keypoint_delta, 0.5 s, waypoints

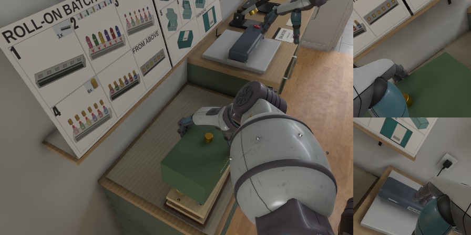R 426 499 989, -3 100 2, -78 -4 63, 119, tips 21 -14 152, 30 130 154, 6 130 155. L 83 574 472, 0 100 1, 82 0 -57, 119, tips 22 20 148, 30 -139 148, 6 -138 151. Camera 783, -1 70 71, 100 2 0

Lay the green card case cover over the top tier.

R500500500t500500500i500500500m500500500 L497519490505499506493500487t499488503i500511504m500508502
